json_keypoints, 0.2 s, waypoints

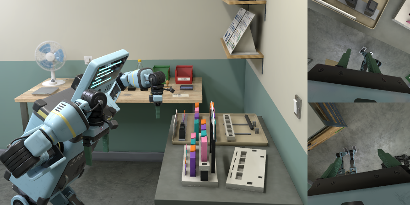R 380 -299 262, 0 -1 -100, 0 -100 1, 110. L 309 474 163, 0 0 -100, 43 -91 0, 46. Base. Camera 1061 -1406 833, -37 89 -28, 93 37 -3
{"right": {"points": [380.8, -298.6, 381.8, 380.1, -234.4, 261.4, 380.2, -364.4, 262.2]}, "left": {"points": [309.1, 474.5, 282.6, 322.8, 444.1, 162.7, 294.6, 504.1, 162.6]}, "base": [0.0, 0.0, 0.000]}

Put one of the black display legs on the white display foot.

{"right": {"points": [379.7, -299.9, 382.1, 379.7, -234.8, 262.1, 379.6, -364.8, 262.1]}, "left": {"points": [330.9, 497.6, 273.8, 352.8, 473.0, 153.7, 308.4, 522.2, 153.9]}, "base": [-0.2, 0.0, 0.000]}
